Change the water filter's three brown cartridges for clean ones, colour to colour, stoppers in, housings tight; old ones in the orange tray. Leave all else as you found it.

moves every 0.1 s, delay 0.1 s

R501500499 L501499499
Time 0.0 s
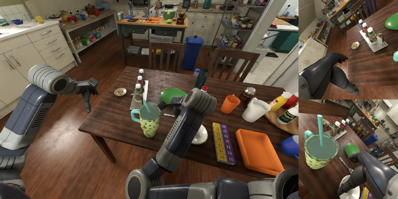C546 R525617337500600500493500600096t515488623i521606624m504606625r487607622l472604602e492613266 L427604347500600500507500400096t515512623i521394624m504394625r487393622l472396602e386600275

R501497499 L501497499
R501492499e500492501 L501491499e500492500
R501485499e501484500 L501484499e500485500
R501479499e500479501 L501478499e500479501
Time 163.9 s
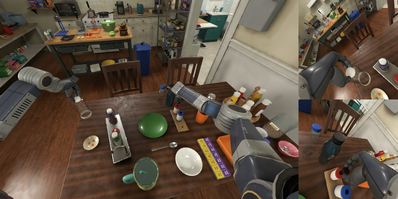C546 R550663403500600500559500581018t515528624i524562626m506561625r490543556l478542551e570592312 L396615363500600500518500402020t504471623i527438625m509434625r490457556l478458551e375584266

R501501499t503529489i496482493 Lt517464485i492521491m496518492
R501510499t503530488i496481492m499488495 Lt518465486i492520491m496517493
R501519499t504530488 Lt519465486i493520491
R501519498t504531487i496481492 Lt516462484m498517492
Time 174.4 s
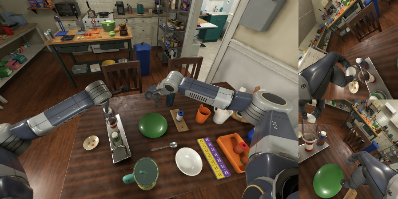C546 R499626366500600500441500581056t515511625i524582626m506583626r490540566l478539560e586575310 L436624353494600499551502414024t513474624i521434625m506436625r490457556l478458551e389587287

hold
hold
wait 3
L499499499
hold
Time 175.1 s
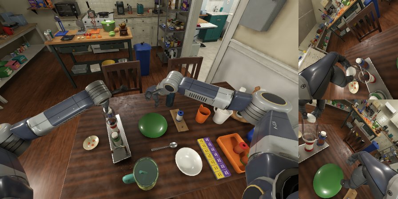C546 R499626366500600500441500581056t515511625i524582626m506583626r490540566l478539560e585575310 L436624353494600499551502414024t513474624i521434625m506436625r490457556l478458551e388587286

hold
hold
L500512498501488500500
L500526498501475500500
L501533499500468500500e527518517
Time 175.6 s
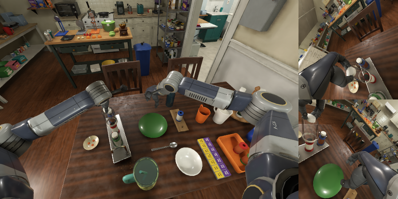C546 R499626366500600500441500581056t515511625i524582626m506583626r490540566l478539560e586575310 L436628353494600499562503421024t513474624i521434625m506436625r490457556l478458551e393591289

L501535499500464501500e532518518
L501535498500463501500e534520515
L501532498500465500500e531519511
L500525498500476500500e523513507
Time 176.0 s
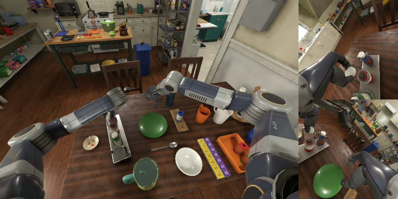C546 R499626366500600500441500581056t515511625i524582626m506583626r490540566l478539560e585575310 L436643352495600495593503464024t513474624i521434625m506436625r490457556l478458551e406599295

L500517498500487500500t507457480i500525490
L499512499501494500500
L500510499i498523491
L500506499t509458480i495519493m498519491
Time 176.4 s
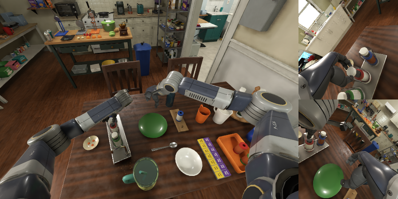C546 R499626366500600500441500581056t515511625i524582626m506583626r490540566l478539560e585575310 L436651352496600495598503483022t511473624i527436625m507436625r490457556l478458551e410603295

hold
Lt511459481m499517492
hold
L499500499500504500500
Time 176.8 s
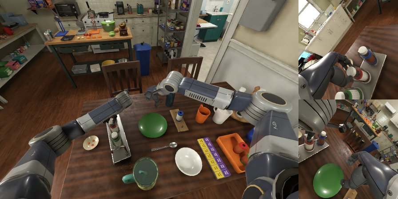C546 R499626366499600500441500581056t515511625i524582626m506583626r490540566l478539560e585575310 L436652352496600495598503482022t511473624i526435625m506437624r490457556l478458551e409603295

L498500500500524500500e481496491
L498500501500546500500t511459481i495520493
L498500501500557500500e454488471
L499500501500559499500
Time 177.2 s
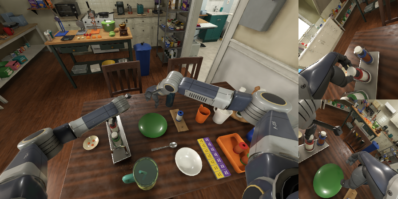C546 R498626366499600500441500581056t515511625i524582626m506583626r490540566l478539560e585575310 L435652353494600497580503440022t512473624i526435625m506437624r490457556l478458551e396600287

L500500502500559499500e456479464
L501500501500558500500t509459481i495521492m499515493
L502500501500552500500e470470475
L502501500500547500500
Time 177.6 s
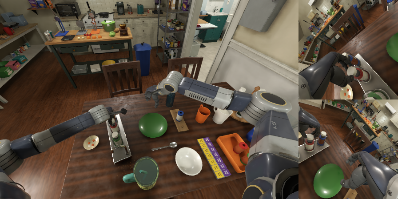C546 R499626367500600500441500581056t515511625i524582626m506583626r490540566l478539560e586575311 L436652354494600502506502400022t515474624i527435626m506438624r490457556l478458551e380589274

L502501499500542499500t508460481m500513494e486461496
L503500499501534499500
L502500499501527499500
L502500499500525500500
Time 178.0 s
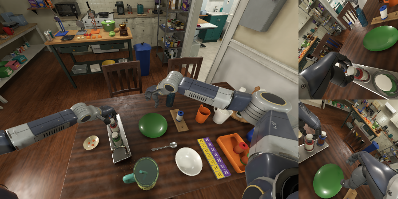C546 R499626366500600500441500581056t515511625i524582626m506583626r490540566l478539560e586575310 L436652354496600505451502413022t516473624i527434626m505438624r490457556l478458551e376575273

L503500499500525500500t508459481i494522491
L503500499500528500500e504530497
L503500499500532500500t506459481i494524491e510546497
L504500498500535499500t505458480i495525490e518547505
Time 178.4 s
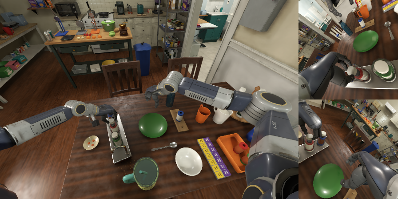C546 R499626366500600500441500581056t515511625i524582626m506583626r490540566l478539560e586575310 L436652354498600506421502439022t518473624i525433626m505439624r490457556l478458551e378585272

L504500498500539499500e524537516
L503500497500548500500e529517533
L503501496499556501500
L503501496499559501500
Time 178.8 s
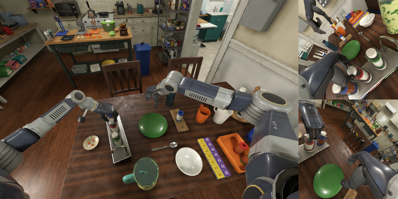C546 R499626366500600500441500581056t515511625i524582626m506583626r490540566l478539560e586575310 L437652354503600506400503500022t518473624i526433626m505438624r490457556l478458551e390593285

L502501495499559500500e550477554
L501501495499558500500t504458480i495526490e558476549
R500499498 L500500495500549501500e554486537
L500499495500527501500e532494519
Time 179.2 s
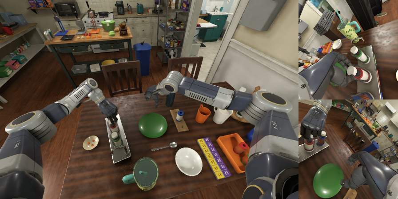C546 R499626366500600500441500581056t515511625i524582626m506583626r490540566l478539560e585574310 L437653353507600502435503576022t517473624i527433625m505438624r490457556l478458551e410585304

hold
L499499496499501501500
Lt506459481i493524491
hold
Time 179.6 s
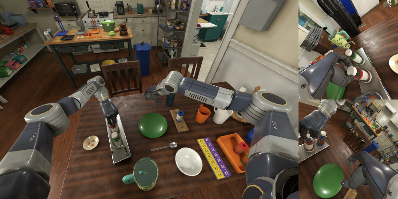C546 R499626366500600500441500581056t515511625i524582626m506583626r490540566l478539560e586575310 L438653353507600501447503585022t515473624i527434625m505438624r490457556l478458551e413584305

L499499496500500502500t504474491i496515495m500508497
L498499497500499505500t501495499i501503499m500502499
L498499497499498507500t500501500i502499500m500499500
Lt501502500i501498500m500498500
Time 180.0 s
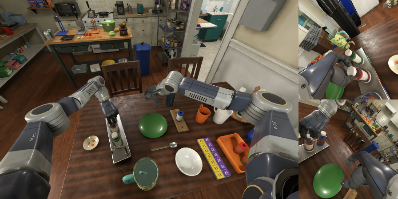C546 R499626366499600500441500581056t515511625i524582626m506583626r490540566l478539560e585575310 L437653353503600500447501585024t514474624i527433625m505437625r490457556l478458551e413584305

L497500498500489503500t501502500i501497500m500497500
L497500498500467502500t501505499i500494499m500493500r500501501l500501501
L497500497500450501500t501510500i499491500m501487501r500501502e452512468
L498499497500443500500t501507500i497494500r500502506l500501504
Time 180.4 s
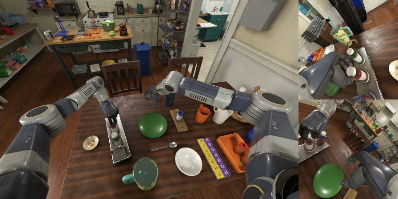C546 R498626366499600500441500581056t515511625i524582626m506583626r490540566l478539560e585575310 L436653353500600500422500563034t514479624i527428625m505431625r490457556l478459551e401587298

L499499498500441500500t501503500m501494500r500501504e453514453
L500498499500441500500t500499500m501499500r500501507l501501506
L501498499500445499500i499500500r500501505l501500503e469509455
L502498499501452499500r500501504l500500503
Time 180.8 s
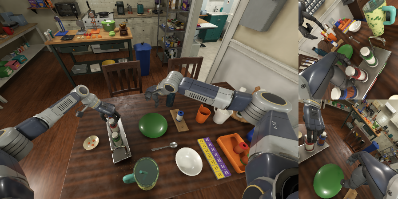C546 R499626366500600500441500581056t515511625i524582626m506583626r490540566l478539560e586575310 L436653353499600499402499480045t515483624i525424625m506423625r490459563l478460557e384592278

L501499499501457500500l500500502
L501499498501461500500r500500501
L500499498500464500500
L501499499500466500500l501501501
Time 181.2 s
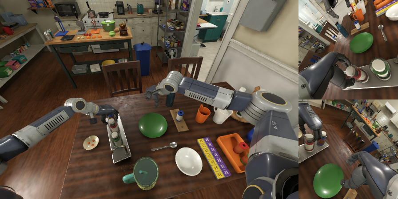C546 R499626366500600500441500581056t515511625i524582626m506583626r490540566l478539560e585575310 L436653353499600500433500426044t515483624i524424625m507423625r490460566l478460559e378589269

L501499499500466500500e502507498
L501499499500463500500
L501499500500461500500
L500499500501459500500
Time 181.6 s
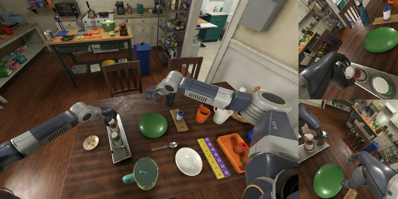C546 R499626366500600500441500581056t515511625i524582626m506583626r490540566l478539560e585575310 L437653353500600499481499402044t515483624i524424625m507423625r490460566l479461560e380596268

L500500500500451500500e526526520
L500500500500445501500
L500500500500442501500e541518538
L500500499500442501500
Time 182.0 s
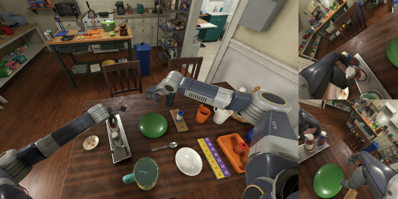C546 R499626366500600500441500581056t515511625i524582626m506583626r490540566l478539560e585575310 L437652353501600500553500415044t515483624i524424625m507423625r490460566l479461560e394606279

L500500499499442501500e548507537
L501500497499447500500
L501500497499469501500
L501500497499490501500
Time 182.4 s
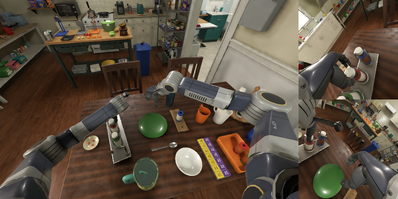C546 R498626366499600500441500581056t515511625i524582626m506583626r490540566l478539560e585575310 L436653353500600501598500479044t515483624i524424625m507423625r490460566l479461560e410609290

hold
hold
L499500499500501500500t500495500i500505500m500505500
L500500500500502500500t500488500i500512500m500512500
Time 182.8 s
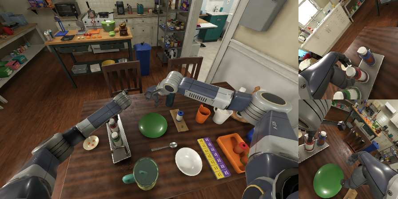C546 R499626366500600500441500581056t515511625i524582626m506583626r490540566l478539560e585575310 L437653353500600500598500483044t515483624i524424625m507423625r490460566l479461560e411609291

L500500499t500488500i500512500m500512500
L500500499500506500500t500489500i500511500m500511500
L499500499500526500500t501493498i499502499m499502498l500500499e479497489
L500500499500546499500t502476491i498509496m499509494r500500497l500500498
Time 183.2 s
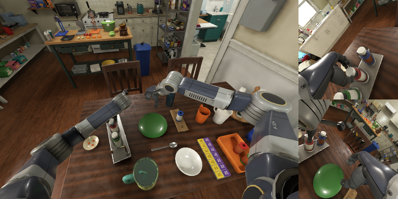C546 R498626366499600500441500581056t515511625i524582626m506583626r490540566l478539560e585575310 L436653353500600500596500473027t515475625i525434626m507433627r490460566l479461560e406609288

L500500499500556500500t504461482i497516493m499516491l501500497e456492468
L499500499500558500500t504459480i497520492m500518491r500500497
L499499499500557500500t504459481i497522493m500520492r500500497l501499497e459482466
L500499499500556500500i497522492r500500497
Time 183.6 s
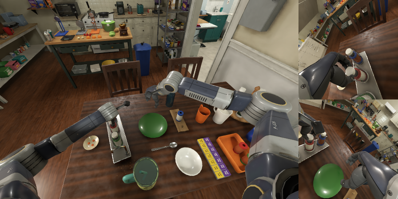C546 R499626366499600500441500581056t515511625i524582626m506583626r490540566l478539560e585575310 L437653353500600499544499410024t516473624i524433625m506433624r490460563l479461557e388604274

L500499499500550500500r500500497l500500498e472472480
L500500499500544499500m498521491r500500497l500500498
L500500499500540499500
L500500499500537499500r500499497l500499498
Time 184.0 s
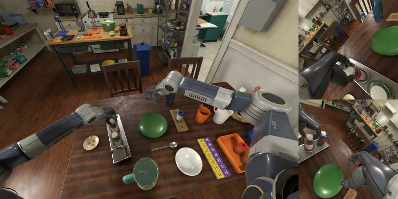C546 R499626366500600500441500581056t515511625i524582626m506583626r490540566l478539560e586575310 L437653353500600499472499404024t516473624i524434625m505434625r490460559l479460554e378592268

L499500499500534500500
L499500500500533500500
L500499500500536500500t503460481r499499499l500499499
L500499500500540500500
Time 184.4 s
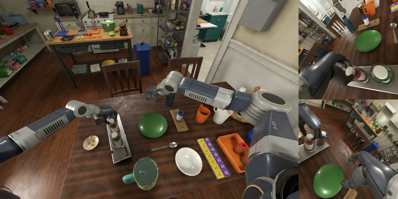C546 R499626366499600500441500581056t515511625i524582626m506583626r490540566l478539560e585575310 L436653353499600500428499431024t517472624i523433625m504434625r490459557l479460552e379590271

L500499500500542499500e521516524
L500500499499547500500t501460480m501519491r500499499l500499499
L500500499499554500500
L500500499499558500500
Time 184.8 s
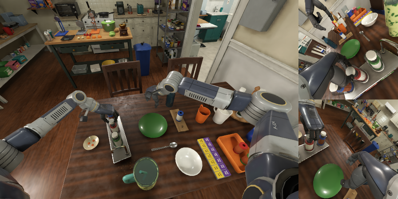C546 R499626366500600500441500581056t515511625i524582626m506583626r490540566l478539560e585575310 L436653353499600500400499492024t516472624i523433625m504434625r490458556l478458551e389592285

L501500499500558500500e547478552
L501500499500558500500
L501499499500555501500
L501499499500535501500
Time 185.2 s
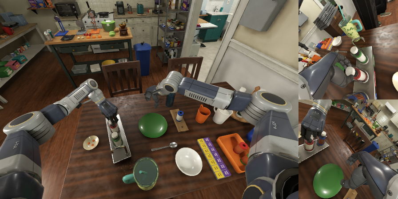C546 R499626366500600500441500581056t515511625i524582626m506583626r490540566l478539560e585575310 L436653353501600500430500572024t515472624i524434625m505434625r490458556l478458551e410585304

L501498498500513501500
L501498498500503500500
hold
hold
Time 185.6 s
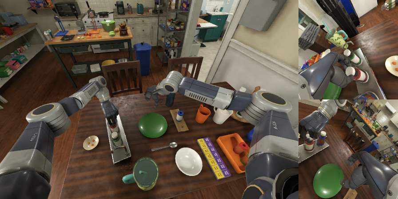C546 R499626366500600500441500581056t515511625i524582626m506583626r490540566l478539560e586575310 L436653353501600500447500585024t515472624i524434625m505434625r490458556l478458551e414584306

hold
hold
L501498498500499501500t500477492i498513496m501512496
Lt500498500i500501500m500501500
L501498498500499500500t500501500i500499500m500499500
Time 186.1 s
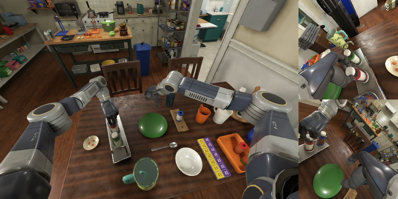C546 R499626366500600500441500581056t515511625i524582626m506583626r490540566l478539560e586575310 L436653353500600500447500585025t515473624i524434625m505433625r490458556l478458551e414584306

L500499499501494500500t500502500i500497500m499497500
L500500499501474500500t500502500i500496500m500496500e476503488
L500500498500454500500t500507500i500493500m500493500r500501502l500501501
L499499497500445500500t500508500i500491500m501493500r500501504l500502504e449514461
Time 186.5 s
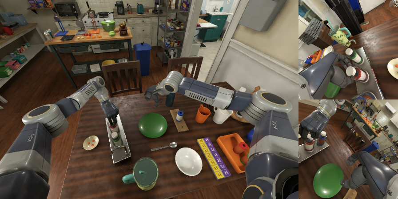C546 R498626366499600500441500581056t515511625i524582626m506583626r490540566l478539560e585575310 L436653353499600500426499567032t515476624i524429625m505430625r490458556l478458551e403586299

L499499497500442500500t500506500i500495500l501503504
L499499498500441499500i500499500r500501506l501501505e458514451
L501499499501443499500
L502499499501450499500r500501504l500500503e475503463
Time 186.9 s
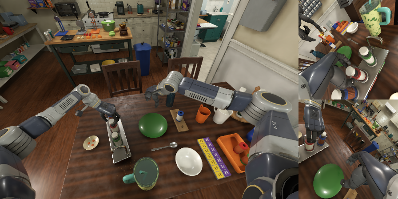C546 R499626366500600500441500581056t515511625i524582626m506583626r490540566l478539560e586575310 L436653353499600499401499486045t515483624i524423625m506424625r490460562l479461556e385592279

L501499499501457499500r500500502
L500499499500460500500t500499500r500500502l500500502
L501500498500463500500e492494489
L501500498500465500500l501500501
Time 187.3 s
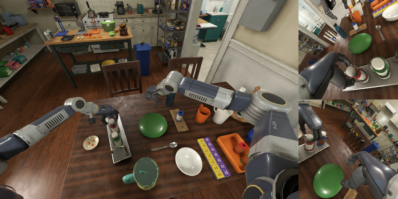C546 R499626366500600500441500581056t515511625i524582626m506583626r490540566l478539560e585575310 L436653353499600500430499428044t515483624i524424625m506423625r490460565l478461559e378589269

L501499499500466500500
L501499499500464500500
L501500499500462500500
L500499500501460500500
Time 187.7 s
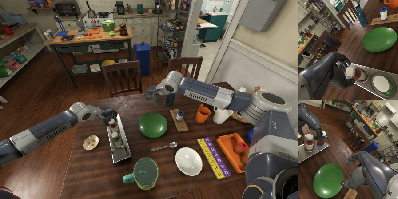C546 R499626366500600500441500581056t515511625i524582626m506583626r490540566l478539560e585575310 L437653353500600499476499403044t515483624i524424625m506423625r490460566l479461559e379594268

L500499500500454500500
L500499500500446500500e534527528
L500500500500442501500
L500500500500442501500e545515539
